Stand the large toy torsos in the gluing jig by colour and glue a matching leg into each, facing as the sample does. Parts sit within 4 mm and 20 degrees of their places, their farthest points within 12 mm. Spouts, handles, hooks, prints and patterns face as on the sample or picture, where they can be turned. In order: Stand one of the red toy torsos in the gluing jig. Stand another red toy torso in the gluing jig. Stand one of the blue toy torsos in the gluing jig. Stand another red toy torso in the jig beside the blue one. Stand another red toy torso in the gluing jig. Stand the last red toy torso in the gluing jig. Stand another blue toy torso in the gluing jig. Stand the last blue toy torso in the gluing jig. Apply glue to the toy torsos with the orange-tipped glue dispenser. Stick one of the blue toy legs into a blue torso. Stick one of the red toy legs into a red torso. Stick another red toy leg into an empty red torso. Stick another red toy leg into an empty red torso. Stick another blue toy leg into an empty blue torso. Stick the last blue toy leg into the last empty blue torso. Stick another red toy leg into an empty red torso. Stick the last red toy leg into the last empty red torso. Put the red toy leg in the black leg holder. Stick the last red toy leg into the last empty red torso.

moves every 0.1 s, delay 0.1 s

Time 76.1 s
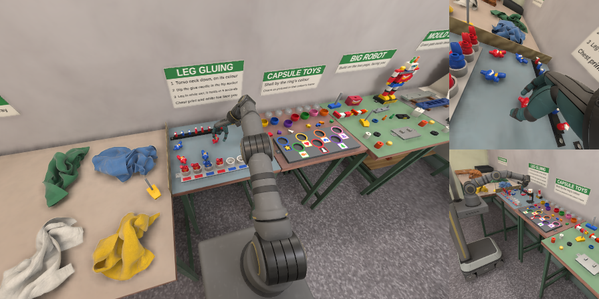C548 R493645404492596473404500528021t512516605i513562605m506537562e523588332 E485548

B536500500
B520500500
hold
hold
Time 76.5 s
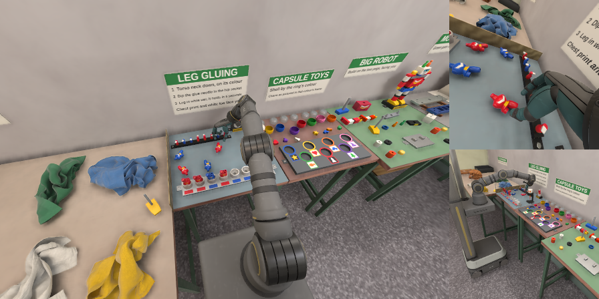C548 R492649396492596472404500528021t512516605i513562605m506537562e522592327 E485548

hold
hold
hold
hold
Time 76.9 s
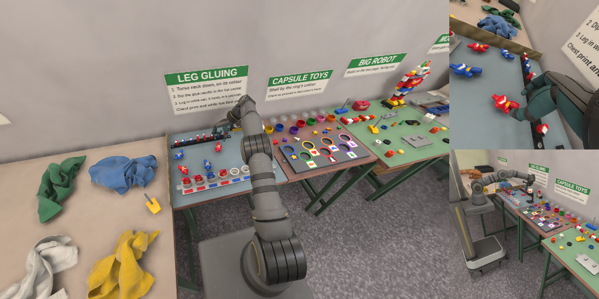C548 R492649397492596473404500528021t512516605i513562605m506537562e521592328 E485548

R500509496
R499518492500501500500
R498524489
R497524489
R498520491
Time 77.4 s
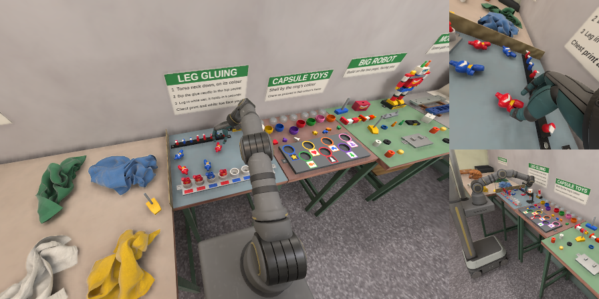C548 R491653395492596473404500529021t512516605i513562605m506537562e520591327 E485548

R499515493
hold
R500504498
hold
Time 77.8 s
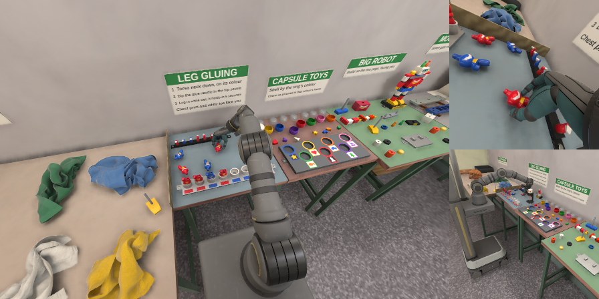C548 R491659393492596473404500529021t512516605i513562605m506537562e519589327 E485548

hold
hold
Rt501506499i500496500
hold
Rt500506500
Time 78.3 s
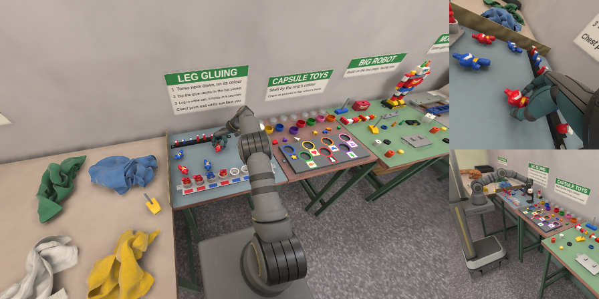C548 R491659392492596473404500529018t513519604i513560605m506537562e519589327 E485548

Ri500496500
Rt500503500i500496500
Rt500504500
Rt500502500i500499500
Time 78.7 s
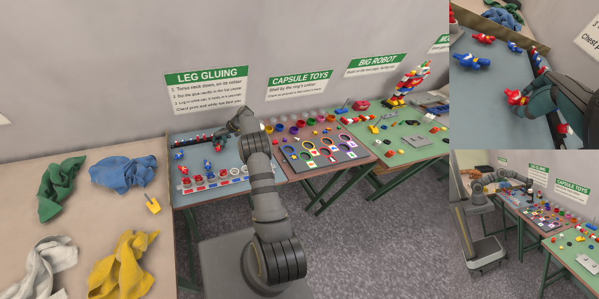C548 R491659393492596473404500529012t513522605i513557605m506537562e519589327 E485548

Rt500506499i500495499m500500499
Rt501509498i501492498m500500497
Rt501509497
R500496500t501510497i502490497m500500497
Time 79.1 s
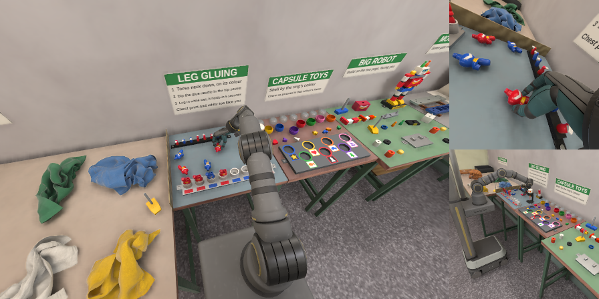C548 R491659393492596473404500529010t513524605i513556605m506537561e519589327 E485548

R500489500m500500497
R500479500503499500500
R500467499508498500500m500500497
R501460498514497500500
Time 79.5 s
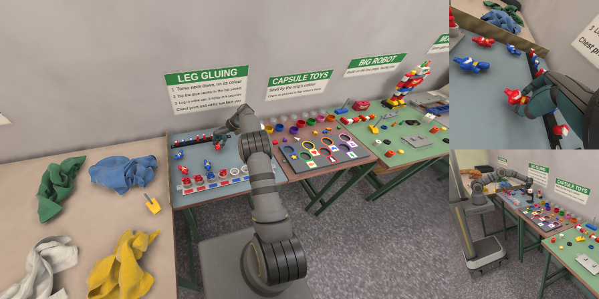C548 R491655393492596474404500529009t513525604i514556605m506537557e519588326 E485548

R503458495519496499500
R507464493522495499500m500500498
R513474490524494499500
R519484486524493500500t501510497i501490497m500500498
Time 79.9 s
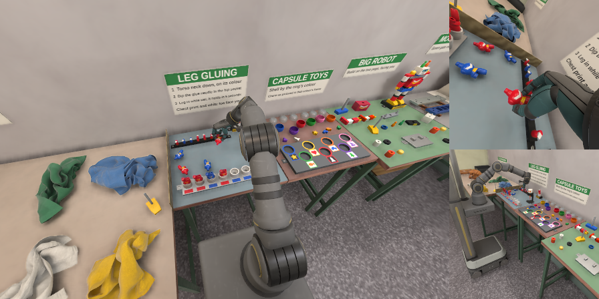C548 R492643392493600494403495524009t513524604i514556605m506537555e519575318 E485548

R525492483524493500500t501512497i501488497m500501498
R531497479524494499500t501514496i501487496
R537500476525494499500t501515496i501485496
R540501474525494499500t502516495i502484495
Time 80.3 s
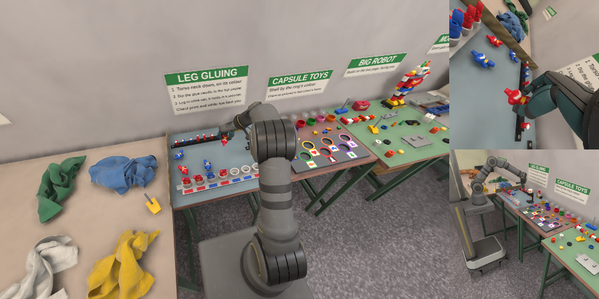C548 R500640387493598521402490515009t513525604i513555605m506538553e522564308 E485548

R543501473525494499500
R543501473525494499500
R544502473525494499500
R544502474525494499500t501513496i502487496
